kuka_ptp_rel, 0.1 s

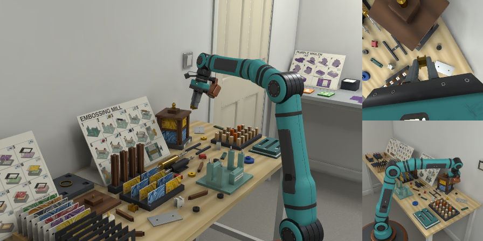R joints 35 12 82 17 86 88, 691 -360 187, 17 23 -96, 83 -56 1, 21. Base. Camera -57 1508 756, 38 -87 -31, -91 -41 2

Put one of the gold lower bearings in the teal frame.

PTP_REL {A1 -0.84, A2 -2.10, A3 2.40, A4 -1.24, A5 0.55, A6 -5.40}
GRIP(0.0)
